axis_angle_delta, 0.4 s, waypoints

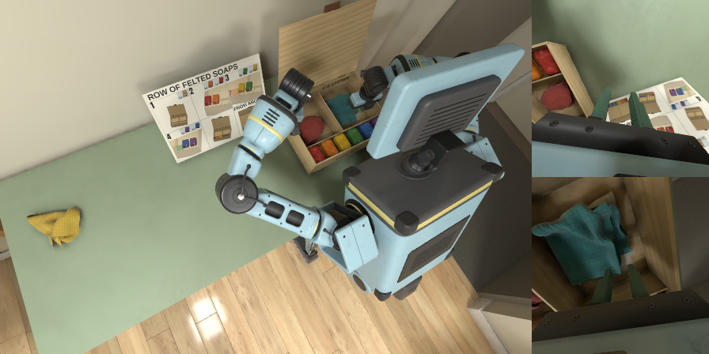R 447 -169 897, -3 -14 -99, -15 -98 14, 27. L 441 270 1080, -2 18 -98, 48 86 14, 32. Base. Camera 131 556 1868, 22 -23 -95, -46 -88 10

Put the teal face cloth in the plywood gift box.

right position: 0.0 -0.1 -4.1; rotation: 0.65 -0.16 0.74 2.9
left position: 0.0 0.0 0.0; rotation: -0.18 -0.14 0.97 0.1
base: 0.0 0.0 0.0
